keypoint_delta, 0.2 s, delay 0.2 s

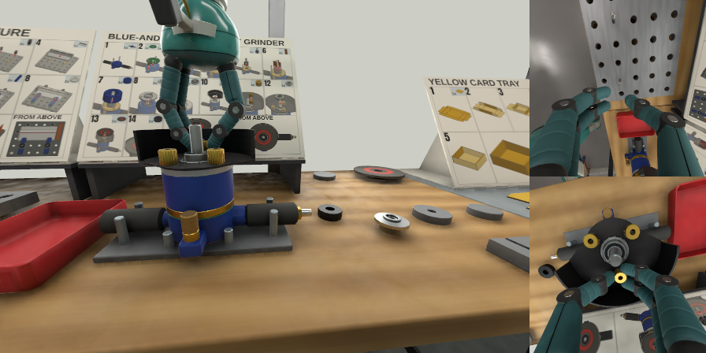R -80 22 259, -5 100 1, -100 -5 5, 6, tips 0 -11 145, 12 12 146, -12 12 146. L -479 -47 132, 0 100 0, 7 0 100, 19, tips 0 19 145, 12 -18 146, -12 -18 147. Base. Head -6 16. Camera 147, 0 27 96, 100 0 0

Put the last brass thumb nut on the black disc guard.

R501500500505500499495500500t500498500i500503500m500502500 L500500500501500505500500496t500501500i500499500m500500500 B500500500
